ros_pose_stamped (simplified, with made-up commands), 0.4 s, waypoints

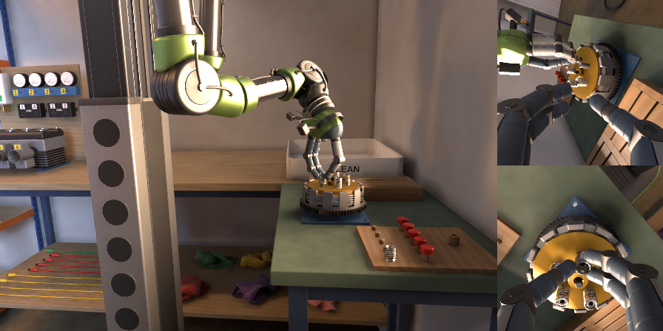R 364 9 964, -2 1 -100, -74 67 3, 9, tips 0 -13 145, 12 13 147, -12 14 146. L 361 174 1015, 9 -87 -48, -20 46 -87, 20, tips 0 19 146, 12 -18 146, -12 -18 147. Base. Camera 296 -873 1167, -13 97 -20, 99 12 -3
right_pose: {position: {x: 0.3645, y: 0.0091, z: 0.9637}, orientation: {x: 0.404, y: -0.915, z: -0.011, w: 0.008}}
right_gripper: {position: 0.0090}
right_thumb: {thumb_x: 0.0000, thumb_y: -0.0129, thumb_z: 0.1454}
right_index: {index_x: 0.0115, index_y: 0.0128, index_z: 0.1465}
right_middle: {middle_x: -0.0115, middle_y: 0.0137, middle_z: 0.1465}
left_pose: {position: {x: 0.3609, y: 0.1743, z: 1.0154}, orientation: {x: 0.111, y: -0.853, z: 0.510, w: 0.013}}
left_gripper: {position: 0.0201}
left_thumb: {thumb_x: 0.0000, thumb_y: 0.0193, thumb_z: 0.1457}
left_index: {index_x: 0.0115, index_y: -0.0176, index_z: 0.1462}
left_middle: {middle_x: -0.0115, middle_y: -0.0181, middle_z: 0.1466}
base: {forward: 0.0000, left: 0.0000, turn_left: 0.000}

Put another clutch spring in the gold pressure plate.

right_pose: {position: {x: 0.3641, y: 0.0092, z: 0.9588}, orientation: {x: 0.404, y: -0.915, z: -0.011, w: 0.008}}
right_gripper: {position: 0.0000}
right_thumb: {thumb_x: 0.0000, thumb_y: -0.0064, thumb_z: 0.1431}
right_index: {index_x: 0.0115, index_y: 0.0078, index_z: 0.1446}
right_middle: {middle_x: -0.0115, middle_y: 0.0068, middle_z: 0.1436}
left_pose: {position: {x: 0.3609, y: 0.1744, z: 1.0155}, orientation: {x: 0.111, y: -0.853, z: 0.510, w: 0.013}}
left_gripper: {position: 0.0204}
left_thumb: {thumb_x: 0.0000, thumb_y: 0.0196, thumb_z: 0.1458}
left_index: {index_x: 0.0115, index_y: -0.0172, index_z: 0.1461}
left_middle: {middle_x: -0.0115, middle_y: -0.0185, middle_z: 0.1467}
